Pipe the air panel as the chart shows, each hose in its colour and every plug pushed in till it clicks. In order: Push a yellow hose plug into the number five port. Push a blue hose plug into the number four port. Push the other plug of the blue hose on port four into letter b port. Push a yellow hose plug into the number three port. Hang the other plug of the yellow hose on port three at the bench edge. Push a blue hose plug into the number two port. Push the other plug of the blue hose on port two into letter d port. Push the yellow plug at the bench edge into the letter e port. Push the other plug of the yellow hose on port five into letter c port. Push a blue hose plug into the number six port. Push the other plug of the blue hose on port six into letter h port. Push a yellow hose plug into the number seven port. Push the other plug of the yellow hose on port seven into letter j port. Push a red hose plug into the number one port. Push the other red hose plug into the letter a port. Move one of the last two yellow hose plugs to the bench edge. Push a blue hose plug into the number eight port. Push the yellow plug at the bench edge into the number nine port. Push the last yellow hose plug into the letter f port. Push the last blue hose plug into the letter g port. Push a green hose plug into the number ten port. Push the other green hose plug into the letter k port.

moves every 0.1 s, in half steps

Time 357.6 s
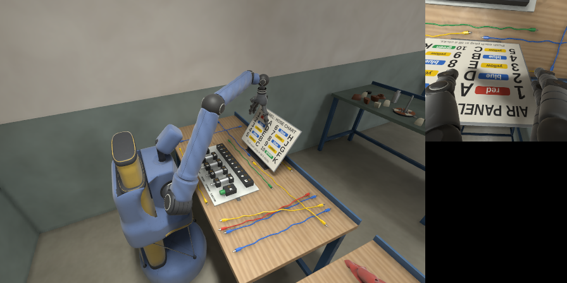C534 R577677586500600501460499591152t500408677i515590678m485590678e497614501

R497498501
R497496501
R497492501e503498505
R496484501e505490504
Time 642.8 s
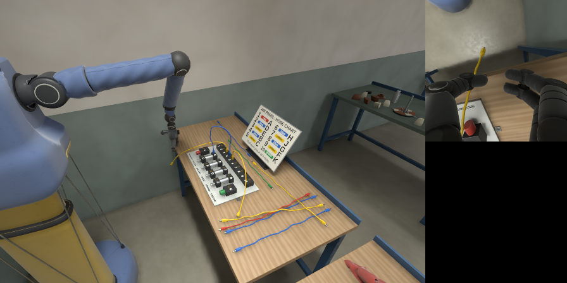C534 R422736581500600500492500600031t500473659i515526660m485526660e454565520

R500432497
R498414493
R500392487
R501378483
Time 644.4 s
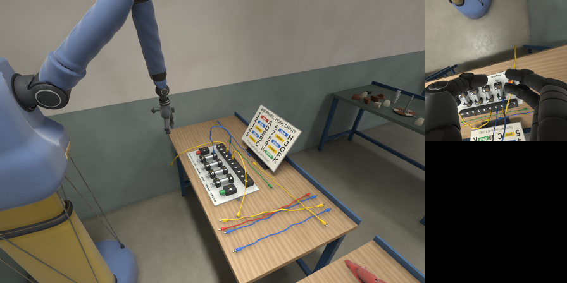C534 R428671536500600501492499600031t500473659i515526660m485526660e429487485

R501498476e502500494
Re503506502
hold
hold
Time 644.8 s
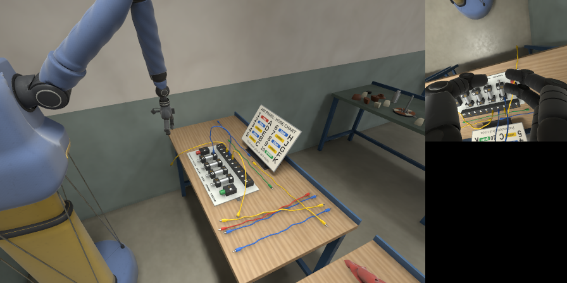C534 R428671534500600501492499600031t500473659i515526660m485526660e429486484

hold
hold
B500499500
B501497501
B503493503
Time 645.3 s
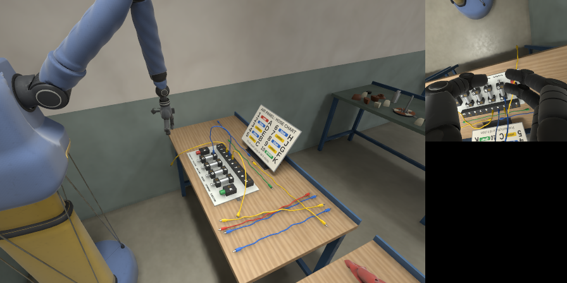C534 R428671535500600500492500600031t500473659i515526660m485526660e429486485

B504489504
B505485505
R500498500 B506482506
B507478508
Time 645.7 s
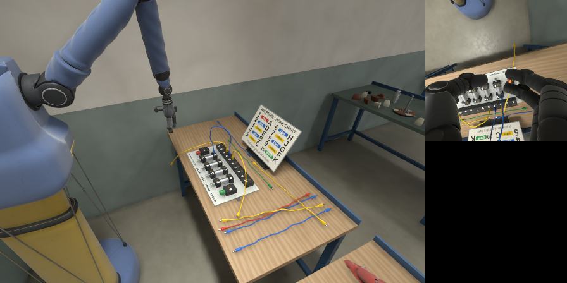C534 R432671541500600500491500600031t500473659i515526660m485526660e433486491

B508475509
B510472510
B511469511
B512466512
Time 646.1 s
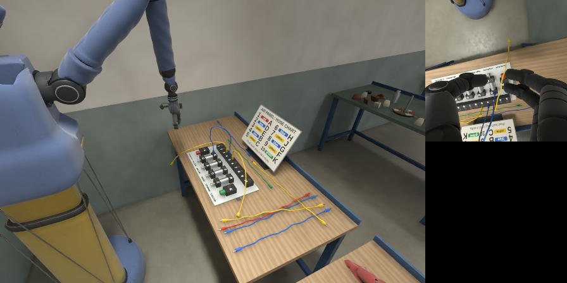C534 R439671552500600501488500599031t500473659i515526660m485526660e441486502

B513463513
B513461514
B514460515
B514458515
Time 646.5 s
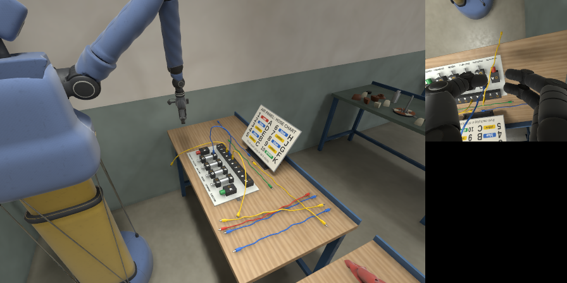C534 R446671567500600500484500599031t500473659i515526660m485526660e452486519

B515456515
B515456516
B516456516
B516455516
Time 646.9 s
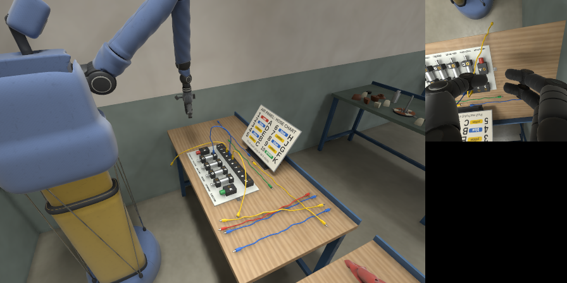C534 R455671586500600500480500598031t500473659i515526660m485526660e463486539

B516455516
B515455516
B515456515
B515457515
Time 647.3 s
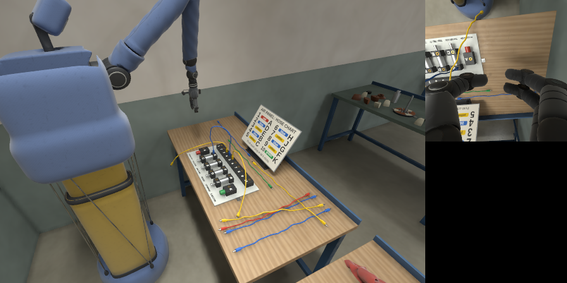C534 R464671609500600500475500597031t500473659i515526660m485526660e473486559

B514459515
B514460514
B513462513
B512465513
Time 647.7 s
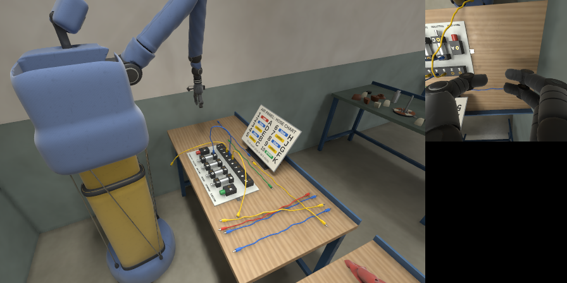C534 R470671625500600500471500596031t500473659i515526660m485526660e482486578

B511468512
B510470511
B509473509
B508476508
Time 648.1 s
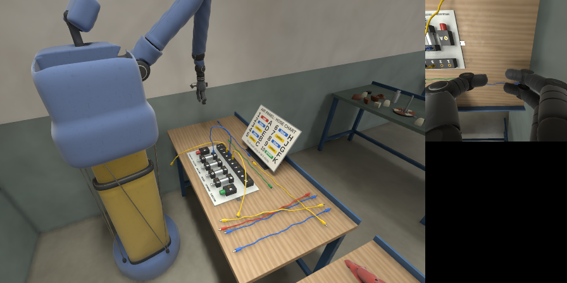C534 R475671641500600500468500595031t500473659i515526660m485526660e488486593

B507480507
B506483506
B505487505
B503491504
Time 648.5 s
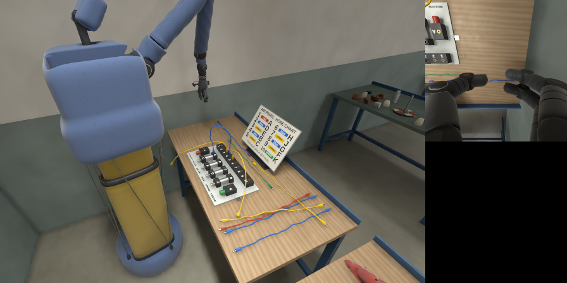C534 R478671650500600500466500594031t500473659i515526660m485526660e491486601

B502495502
hold
hold
hold
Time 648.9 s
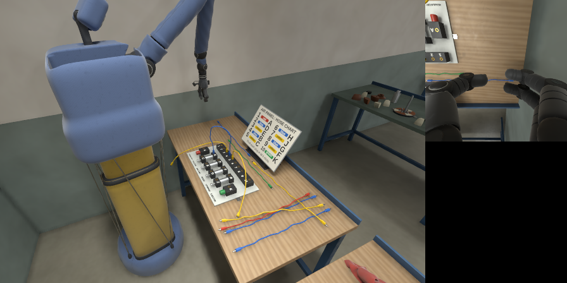C534 R478671651500600500466500594031t500473659i515526660m485526660e491486603

hold
hold
R508498507500492500500t500501500i500499500m500499500
R518500514500482500500
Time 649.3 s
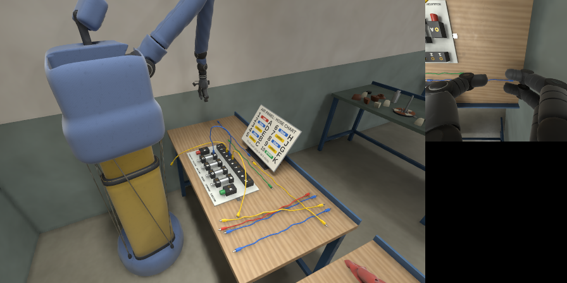C534 R478671652500600500464500593030t500473659i515526660m485526660e492486603

R524512519500462500500
R527526523500442500500
R525534524500422500500
R526536525500410500500e504532552
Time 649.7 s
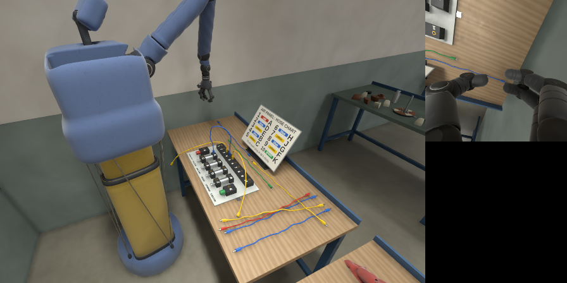C534 R484676657500600500431500573029t500474659i515525660m485525660e493490608

R525536521500404500500e499532556
R524534519500402500500e498530551
R520532517502402499500e497532547
R519530516502402499500e497530547
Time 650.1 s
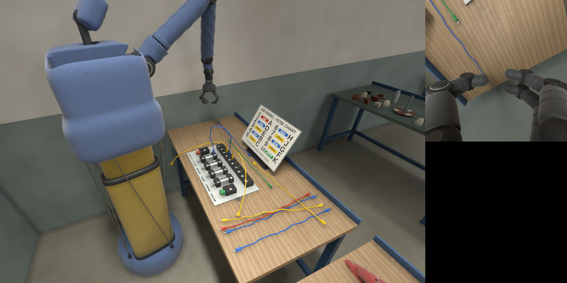C534 R489684662500600500401500511029t500474659i515525660m485525660e491495619

R519528516500404500500e497530547
R519528516500404500500e494530546
R518528514500402500500e493532545
R520528513502402499500e493532545
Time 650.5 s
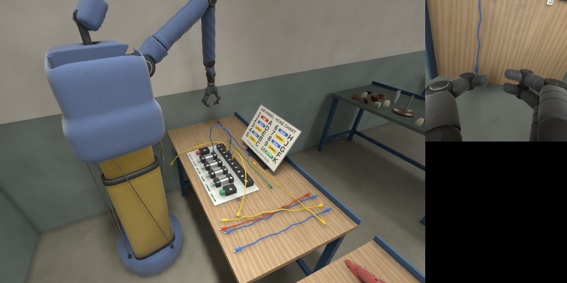C534 R493691665500600499417500444029t500474659i515525660m485525660e489499628

R518528514500404500500e493532545
R518528511500404500500e493534545
R517526513501402502500e492534543
R517526513501402502500e491534544
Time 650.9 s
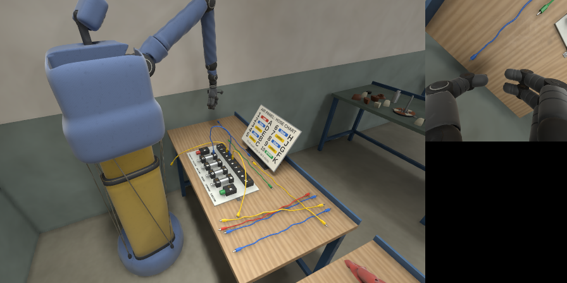C534 R497697669500600500473500404029t500474659i515525660m485525660e487504636

R518528514500402500500
R518528514502404499500
R518528514503404500500
R518530511500402500500
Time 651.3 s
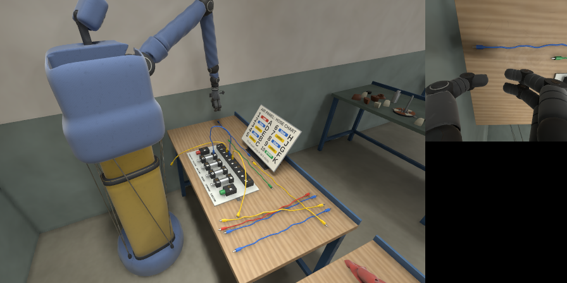C534 R501704673500600500541500409029t500474659i515525660m485525660e484510645

R520530513500402500500e489546546
R519532516500404500500e488546544
R519534516500404500500e491550542
R519536516501402502500e494554539
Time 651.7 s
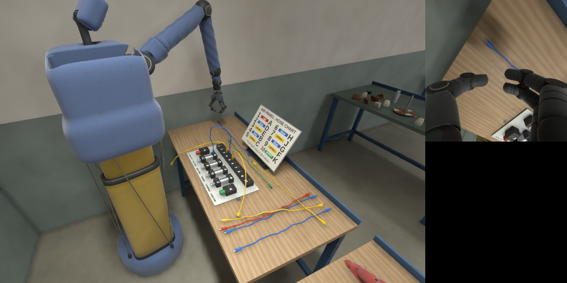C534 R504710676500600499586500449029t500474659i515525660m485525660e480518653

R522538516501402502500
R524540519500406500500
R523540518500418500500
R519538516501432502500
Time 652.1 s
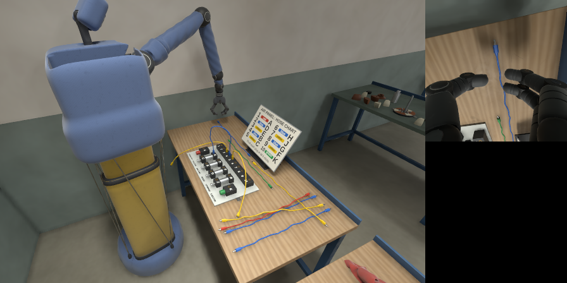C534 R510720681500600499598500522029t500474659i515525660m485525660e479528661

R517536513503456500500
R513530510502478499500
R508516504
R502502499
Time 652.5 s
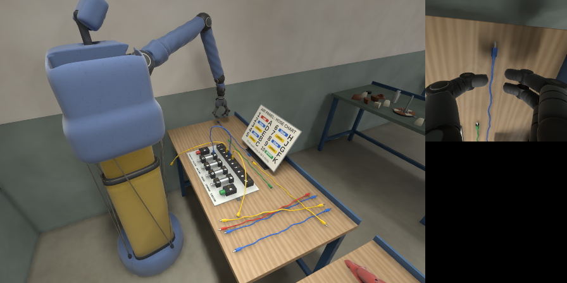C534 R513727683500600499591500542029t500474659i515525660m485525660e480535663

hold
hold
hold
hold
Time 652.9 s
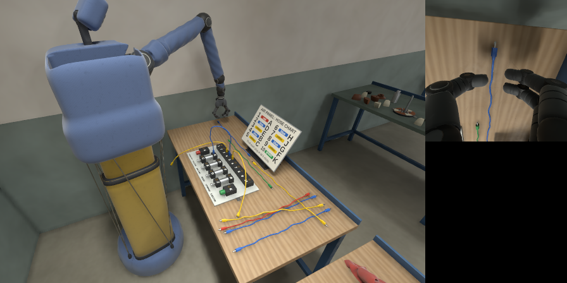C534 R512727683500600500591500542029t500474659i515525660m485525660e480535663

hold
R492510506
R485524516
R479540523500504500500
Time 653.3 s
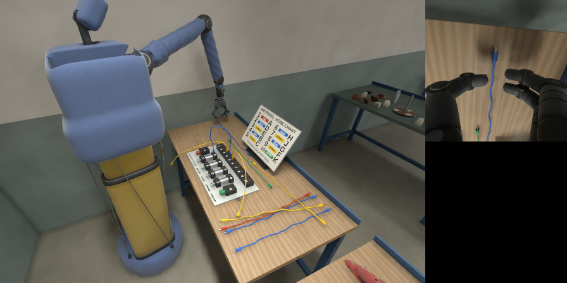C534 R510731686500600500591500542029t500474659i515525660m485525660e481537663

R479548525500506500500
R481558519500506500500
R487558512502506499500
R492548503
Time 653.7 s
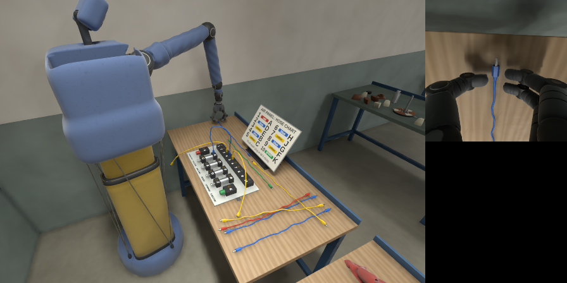C534 R507743690500600499593500537029t500474659i515525660m485525660e487548662

R496530501e521544492
R499516498e514532495
R499510498e512530496
hold
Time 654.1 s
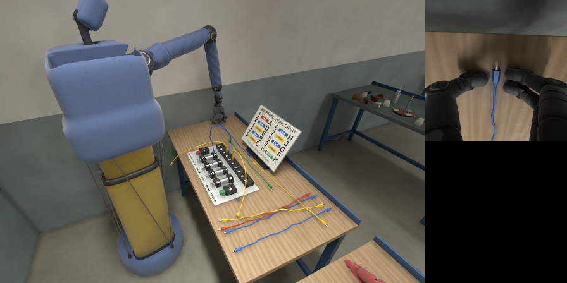C534 R507747690500600500593500537028t500474658i515524659m485524660e489553661

hold
hold
Rt500503501i500497501m500496501
R499502496t500504501i500496501
Ri500496501m500495501
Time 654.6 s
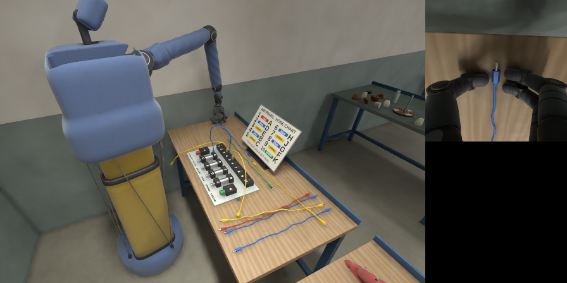C534 R507747690500600500593500537025t500475658i515523660m485523660e489554661

Rt500503500i500495500m500495500
Rt500503500i500495500m500495500
Ri500495500m500495500
Rt500503501i500496501m500496501
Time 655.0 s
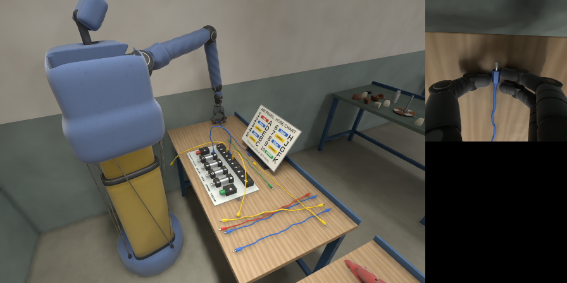C534 R507747690500600500593500537015t500479658i515517659m485516660e489554661

Rt500503501i500496501m500496501
Rt500504501i500496501m500496501
Rt500498500i500501500m500495500
Rm500498500
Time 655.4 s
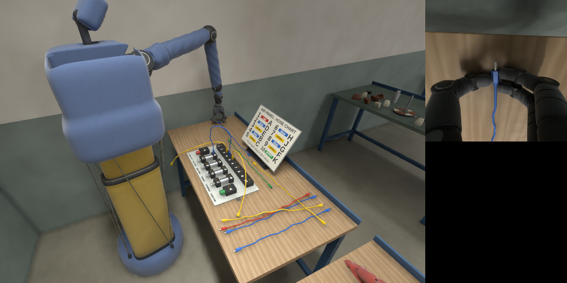C534 R507747690500600500593500537010t500481659i515515660m485512660e489553661

Rt500503499i500497499m500497499
Rt500508497i500494498m500496497
Rt500510496i500492497m500494497
R498502497
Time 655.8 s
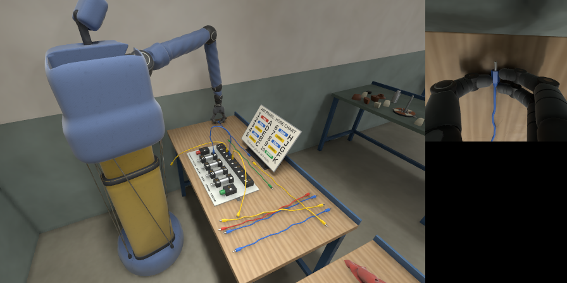C534 R507747690500600500593500538008t500482658i515514659m485511659e489554661

Rt500506497i500495498m500496498
Rt500504499i500497499m500497499
Rt500502500i500498500m500498500
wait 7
R499498496
R499492496
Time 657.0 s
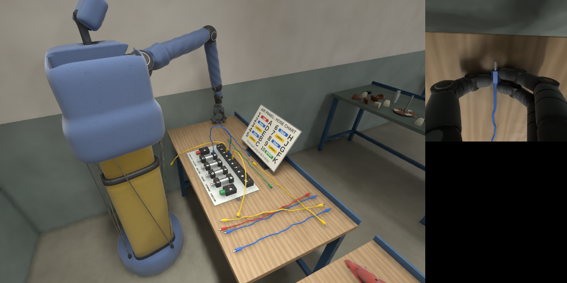C534 R507747690500600500593500537009t500482658i515514660m485512660e489554661

R499484496
R498478497t500504499i500497499
R498482497i500497499
Rt500503499i500497499m500497499
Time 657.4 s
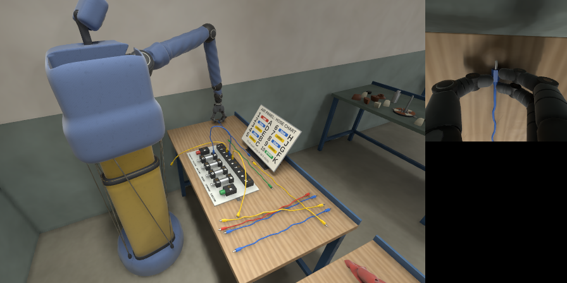C534 R507744690500600500593500537006t500483658i515513660m485511660e487551662

R500496497t500504498i500496499
Rm500496498
R499494498t500505497i500495498
R499478498500502500500t500506497m500495498
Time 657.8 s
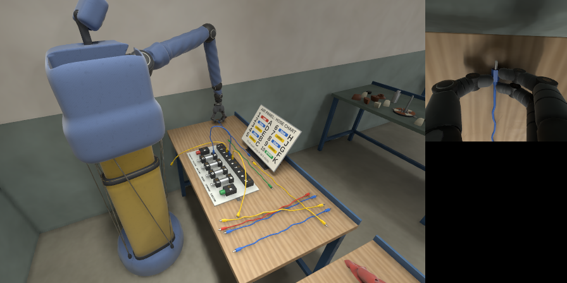C534 R507744690500600500593500537006t500483658i515513660m485510660e487551662

R500458500
R500434500501506502500
R500416497501512502500t500507496i500494497m500495497
R504394495500518500500t500508496i500493497m500494497
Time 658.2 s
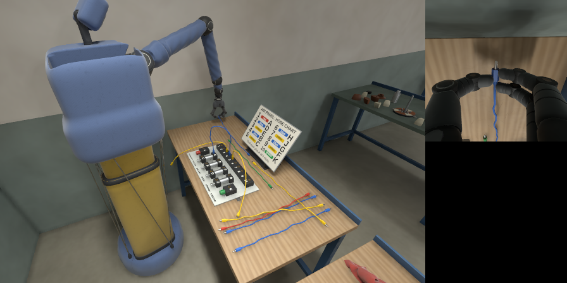C534 R507730690500600501595500532005t500484659i515513660m485510660e483539662

R504380492500520500500
R504372489500524500500t500509495i500492496m500493496
R505374486498526501500
R505374484498528501500
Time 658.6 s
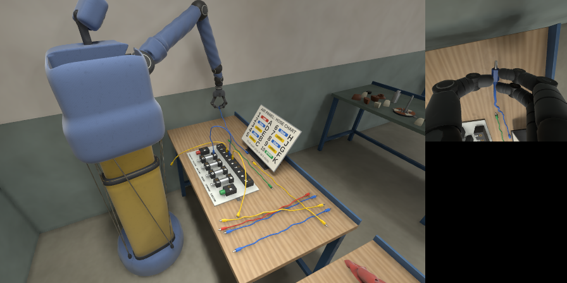C534 R509704688500600501599500515005t500484659i515512660m485510661e474517658

R506376481498530501500
R508378477498532501500e469416461
R507378475498532501500
R507378475498534501500
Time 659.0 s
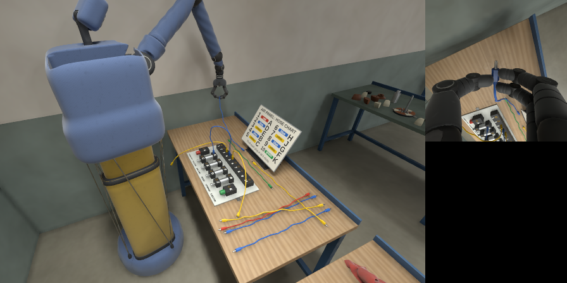C534 R510679684500600501600500492005t500484659i515512660m485510661e467496649

R507378475498534501500
R507380472498534501500
R509380471498536501500
R509380471498536501500
